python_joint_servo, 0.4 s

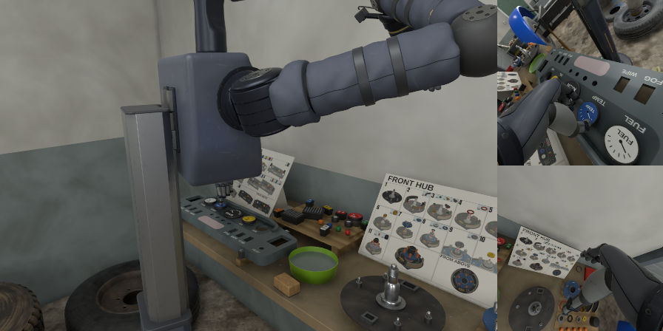R joints 110 47 -74 115 81 -97 66, 490 -165 1439, 0 0 -100, 100 0 0, 96, tips 15 -12 123, 21 106 124, 4 106 125, -13 107 122, -28 104 102. L joints -17 70 -12 64 113 -81 -138, 243 563 945, 0 0 -100, 19 98 0, 19, tips 15 -22 124, 16 -71 125, 6 -43 74, -10 -40 66, -21 -39 60. Torso joints 933. Base. Camera -215 -794 1492, 39 88 -27, 91 -41 -3
right.servo_j([1.915, 0.823, -1.300, 2.013, 1.406, -1.699, 1.152])
right.gripper.move(0.096)
right.move_thumb(0.015, -0.012, 0.123)
right.move_index(0.021, 0.106, 0.124)
right.move_middle(0.004, 0.106, 0.125)
right.move_ring(-0.013, 0.107, 0.122)
right.move_little(-0.028, 0.104, 0.102)
left.servo_j([-0.290, 1.226, -0.210, 1.111, 1.979, -1.413, -2.404])
left.gripper.move(0.019)
left.move_thumb(0.015, -0.022, 0.124)
left.move_index(0.016, -0.071, 0.125)
left.move_middle(0.006, -0.043, 0.074)
left.move_ring(-0.010, -0.040, 0.066)
left.move_little(-0.021, -0.039, 0.060)
torso.move(0.933)
base.move(0.000, 0.000, 0.000)

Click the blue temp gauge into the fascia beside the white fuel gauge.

left.servo_j([-0.248, 1.194, -0.233, 1.075, 1.949, -1.421, -2.417])
left.gripper.move(0.010)
left.move_thumb(0.015, -0.024, 0.125)
left.move_index(0.015, -0.069, 0.126)
